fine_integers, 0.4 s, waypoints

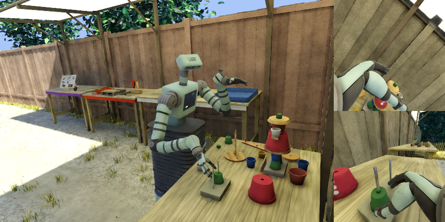R 504 -475 84, 71 13 -69, 19 -98 2, 65, tips 12 1 104, 18 78 106, 3 78 105. L 494 -30 470, 48 -87 -8, -87 -48 5, 81, tips 13 10 103, 18 -89 104, 3 -90 105. Base. Camera 922 -1418 728, -56 78 -28, 82 56 -8
50373,-47488,8384,-28195,-2813,-12141,6457,1241,69,10432,1764,7753,10564,298,7819,10550,49430,-2958,47013,16576,-9258,14761,8060,1269,1029,10332,1783,-8902,10426,343,-8952,10525,0,0,0

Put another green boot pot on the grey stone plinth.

45743,-33747,9660,-25446,-8525,-11101,6520,1247,23,10432,1759,7776,10561,303,7846,10550,49400,-2961,47033,16565,-9251,14772,8060,1269,1029,10332,1783,-8902,10426,342,-8952,10525,0,2,1
